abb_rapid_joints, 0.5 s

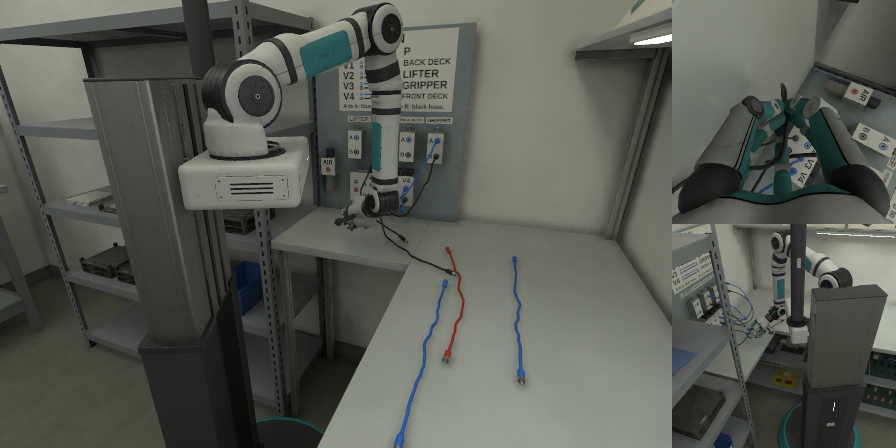R joints -37 64 116 -72 -59 42, 290 434 90, -28 81 -51, 49 58 65, 13, tips 0 -13 147, 12 -4 147, 9 11 147, -13 11 148, -6 -1 143. Torso joints 895. Base. Camera 224 -713 530, 1 93 -37, 100 -2 -2
MoveAbsJ [-37.2,63.8,115.6,-72.4,-59.3,41.5], vmax, fine, tool0;
g_MoveTo 13.0;
Set_thumb [0.0,-12.7,147.1];
Set_index [12.5,-3.8,147.1];
Set_middle [8.7,11.2,147.0];
Set_ring [-12.8,10.8,148.0];
Set_little [-6.2,-0.6,142.7];
Set_torso [895.3];
Set_base [0.0,0.0,0.0];

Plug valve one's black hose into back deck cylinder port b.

MoveAbsJ [-32.3,71.4,108.5,-74.5,-60.0,39.5], vmax, fine, tool0;
g_MoveTo 8.3;
Set_thumb [0.0,-12.5,147.0];
Set_index [12.1,-3.7,146.9];
Set_middle [6.7,9.9,146.6];
Set_ring [-7.4,10.6,146.7];
Set_little [-6.7,0.3,142.8];
Set_base [0.1,0.2,0.0];
